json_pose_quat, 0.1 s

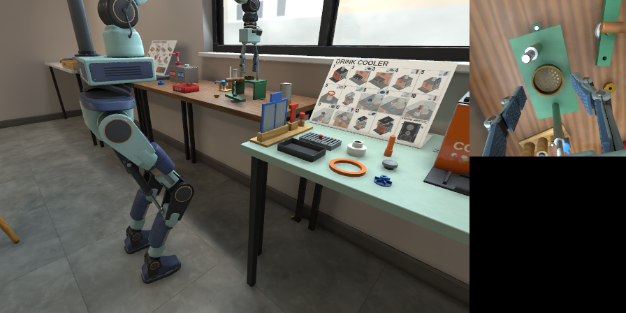R 623 7 924, 1 0 -100, -99 -14 -1, 76. Base. Camera -201 -1029 1036, 53 74 -42, 82 -58 0
{"arm": {"position": [0.623, 0.007, 0.924], "rotation": [0.003, -0.756, 0.655, -0.001], "gripper": 0.076}, "base": [0.000, 0.000, 0.000]}

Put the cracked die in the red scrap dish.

{"arm": {"position": [0.622, 0.006, 0.906]}}
